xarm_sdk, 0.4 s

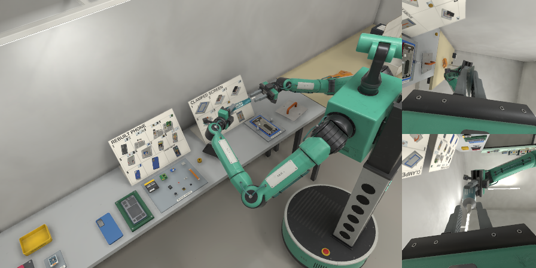R 555 117 291, 25 97 2, -96 25 -13, 30. L 591 250 292, 21 -98 0, -1 -1 100, 10. Base. Camera -225 1181 1357, 54 -45 -71, -71 -70 -9
right.set_servo_cartesian([554.6, 116.9, 290.9, -80.6, 82.6, -5.2])
right.set_gripper_position(230)
left.set_servo_cartesian([591.1, 250.2, 292.3, 90.3, -0.4, 12.1])
left.set_gripper_position(74)
base.move(0.0, 0.0, 0.0)

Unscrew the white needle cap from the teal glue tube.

right.set_servo_cartesian([555.4, 121.6, 292.0, -80.6, 82.6, -5.3])
left.set_servo_cartesian([591.7, 250.0, 292.2, 90.2, -0.4, 12.1])
left.set_gripper_position(53)
